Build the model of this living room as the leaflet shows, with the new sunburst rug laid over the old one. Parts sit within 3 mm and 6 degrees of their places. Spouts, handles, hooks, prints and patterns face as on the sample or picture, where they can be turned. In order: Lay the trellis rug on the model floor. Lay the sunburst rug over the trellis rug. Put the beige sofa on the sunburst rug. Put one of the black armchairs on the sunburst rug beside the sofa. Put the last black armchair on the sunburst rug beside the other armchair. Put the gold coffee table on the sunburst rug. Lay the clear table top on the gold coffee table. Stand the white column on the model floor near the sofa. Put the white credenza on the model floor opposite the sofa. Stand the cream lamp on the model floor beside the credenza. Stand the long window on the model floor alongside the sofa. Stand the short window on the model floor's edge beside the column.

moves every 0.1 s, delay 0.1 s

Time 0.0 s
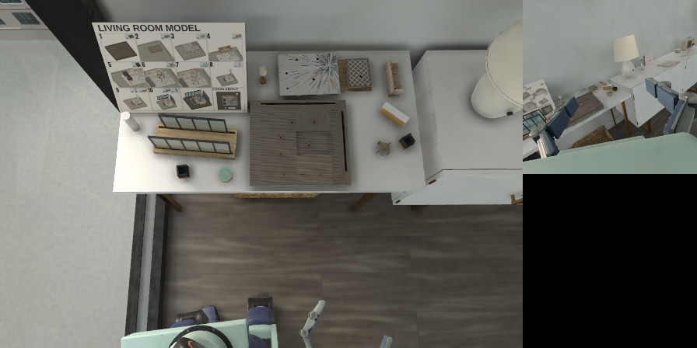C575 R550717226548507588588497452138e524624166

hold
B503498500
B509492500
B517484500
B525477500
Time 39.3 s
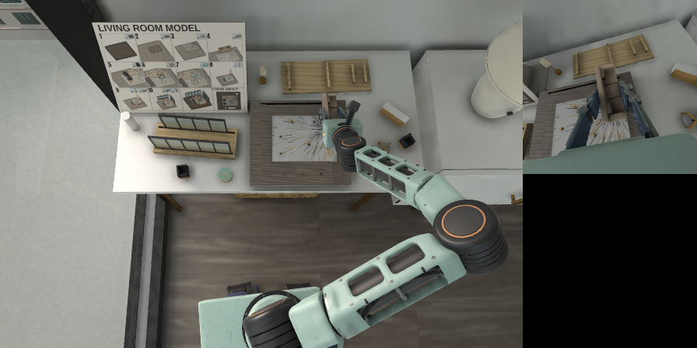C575 R553765366499572570600499503041e581653262

B486527499
B488523500
B490520500
B491517500
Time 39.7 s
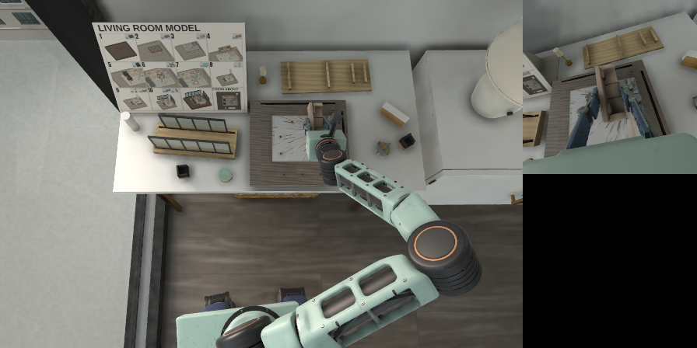C575 R541765358499572570600499502041e568653253

B493514500
B495510500
B497506500
hold
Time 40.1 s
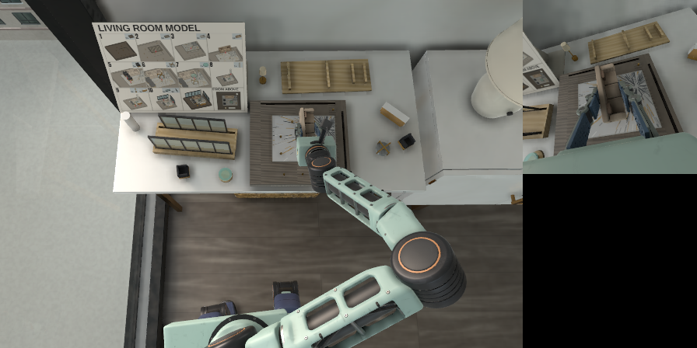C575 R536765355499572570600499502041e564653250

hold
hold
R500496501500504500500
R499492503500509500500
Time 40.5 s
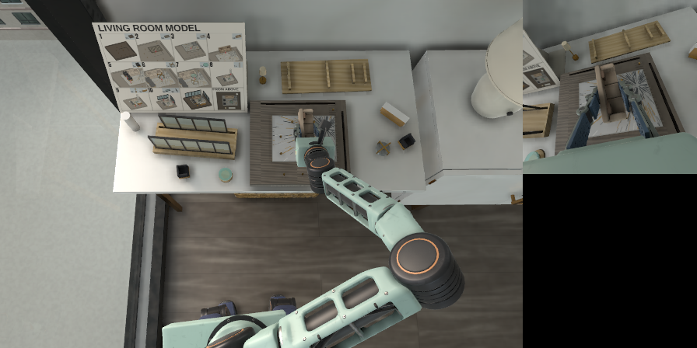C575 R536765354499572570600499502041e564652250

R498493505500515500500
R499496507500520500500
R499498508500523500500
R499499507500524500500
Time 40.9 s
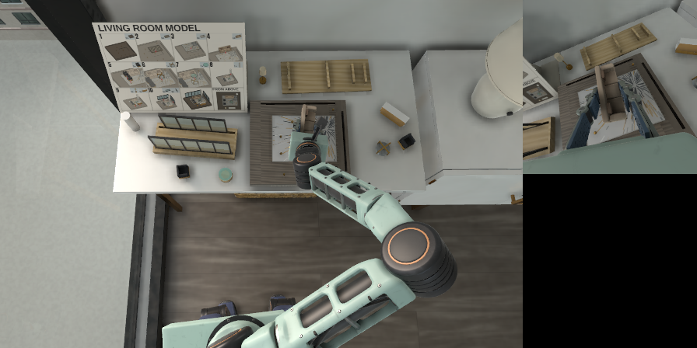C575 R535763357513572569598500481041e560651255

R499500507500524499500
R499501508500525499500
R498501508500525500500
R498502508500524500500
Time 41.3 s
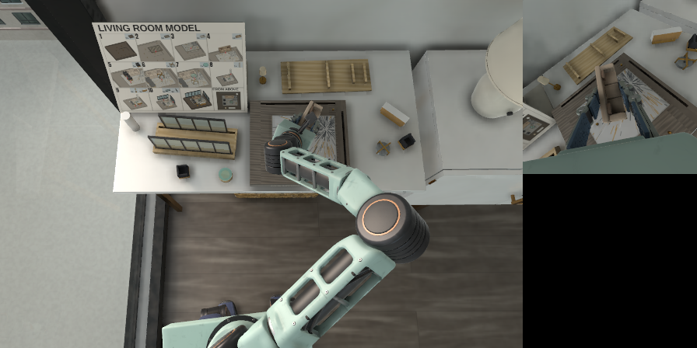C575 R535763360537571559585499447041e551654268

R499503508500524500500
R499503508500524500500
R498503507500524500500
R497504507500524500500
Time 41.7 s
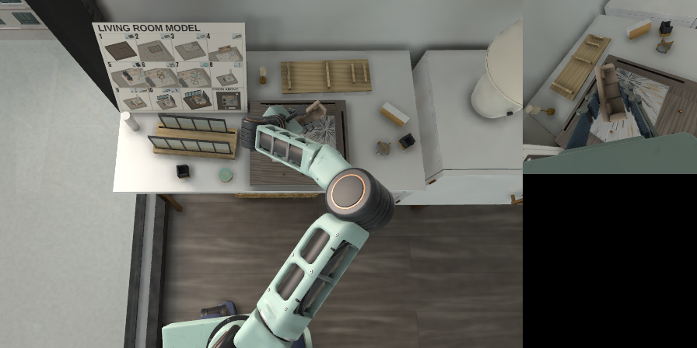C575 R534764364558572539556500417041e538663283

R497506508500524500500e473526522
R498506508501524499500e472528520
R499508507501523499500e470529519
R498509507501521500500e469528517
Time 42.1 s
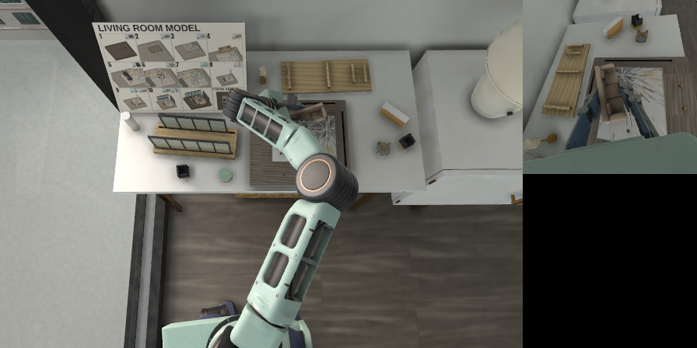C575 R533766366567572519527500404041e528671290

R498510505500517500500e473525512
R499510504500511500500
R500506502501505500500
hold
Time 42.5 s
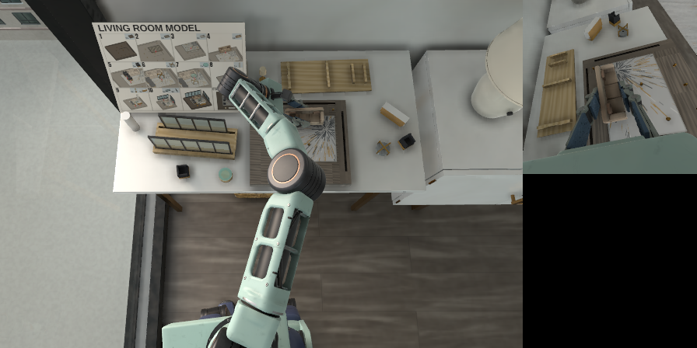C575 R532771368570572500500499400041e516683296

hold
R501500500500500500500
R500500500
R500501500
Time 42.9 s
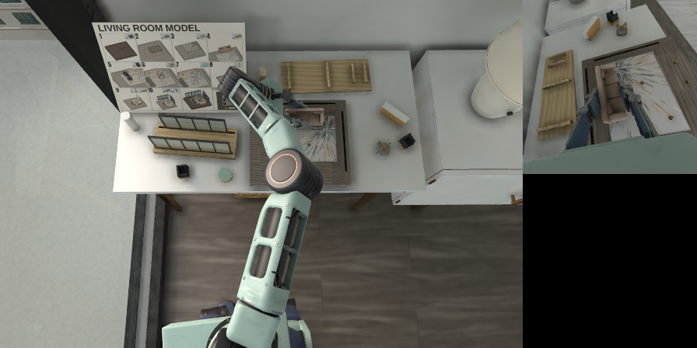C575 R533771368570572500500500400041e516683296

R501503500500501500500
R501505500
R500506501500501499500
R500506500
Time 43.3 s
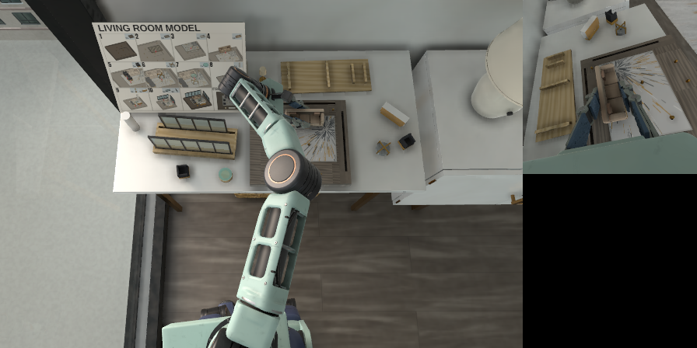C575 R533772369570572499499500400041e515685296

R500506500500500500500
R500506500
R500508501
R500509501
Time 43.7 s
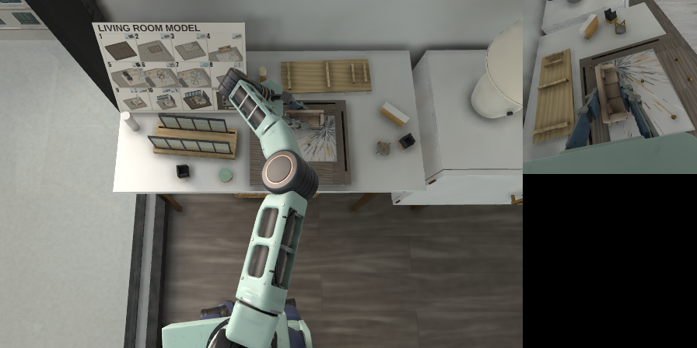C575 R533774368570571499498500400041e514686296

hold
hold
R500506501
R500503501
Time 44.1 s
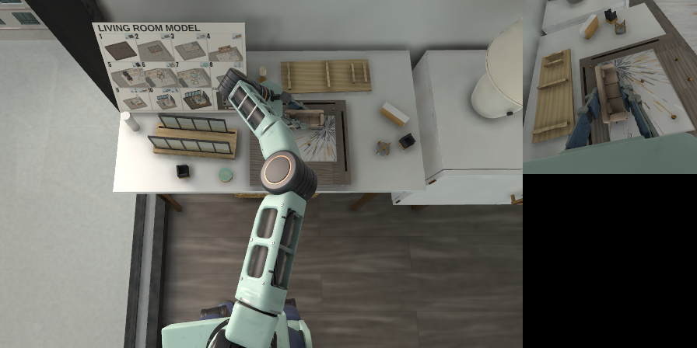C575 R533774368570571499499500400041e514686296

R501495501
R501489501
R500490501
R500493500
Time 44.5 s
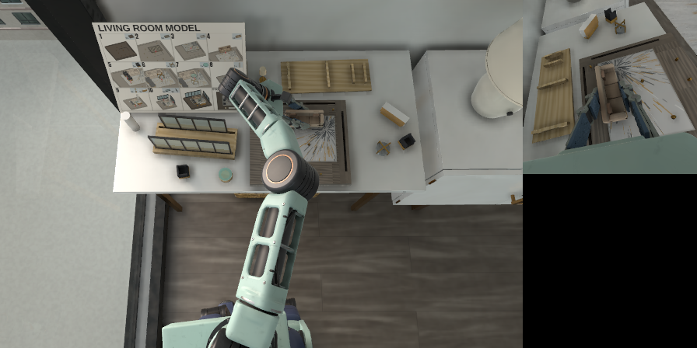C575 R533772369570571499498500400041e515684296

hold
R500499500
hold
hold
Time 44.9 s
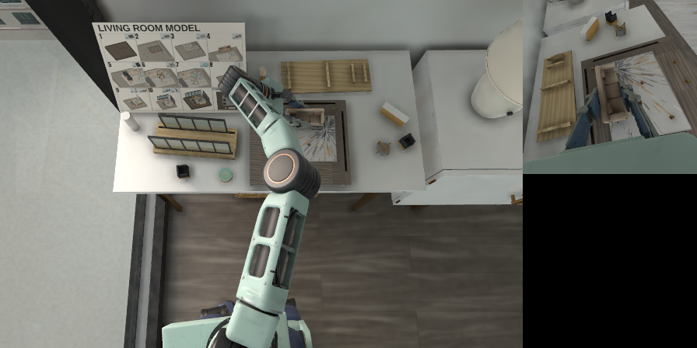C575 R533771369570571499498500400041e515684296

R500501499
R500503499500499499500
R500505500
R499506500
R500506500
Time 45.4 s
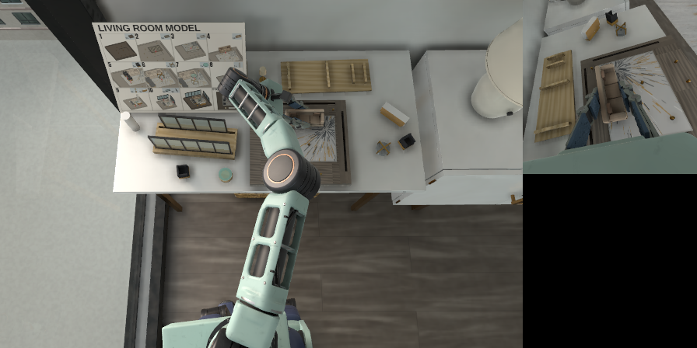C575 R533773368571571499499500400041e515685296

R500506500
R500506500
R500505500
hold
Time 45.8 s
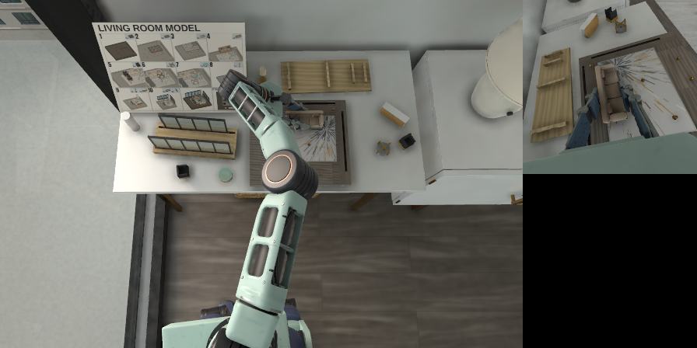C575 R533775368571571499499500400041e514686296

hold
R500502500500500500517
hold
hold
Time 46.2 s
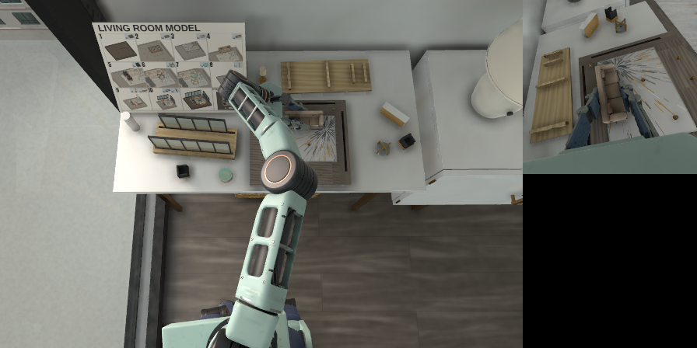C575 R533775368571571500499500400042e514686296

hold
hold
hold
R500498500
R498495500
